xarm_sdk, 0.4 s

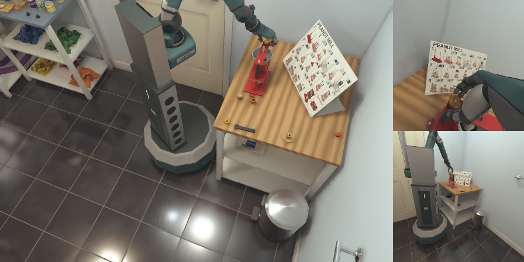R 437 -296 1006, 28 15 -95, 42 -91 -2, 36, tips 14 21 124, 24 72 125, 6 73 125. Base. Camera -533 -1038 2125, 28 43 -86, 78 -62 -6
arm.set_servo_cartesian([436.6, -296.1, 1005.6, -179.1, -18.6, 24.6])
arm.set_gripper_position(322)
arm.move_thumb(13.6, 21.1, 124.1)
arm.move_index(23.6, 72.4, 125.1)
arm.move_middle(6.3, 72.6, 125.3)
base.move(0.0, 0.0, 0.0)

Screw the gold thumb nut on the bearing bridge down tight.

arm.set_servo_cartesian([437.0, -296.4, 1006.1, -178.9, -7.7, 38.7])
arm.set_gripper_position(312)
arm.move_thumb(14.6, 21.7, 124.1)
arm.move_index(23.5, 71.9, 125.0)
arm.move_middle(6.3, 72.1, 125.2)
base.move(0.1, 0.0, 0.0)
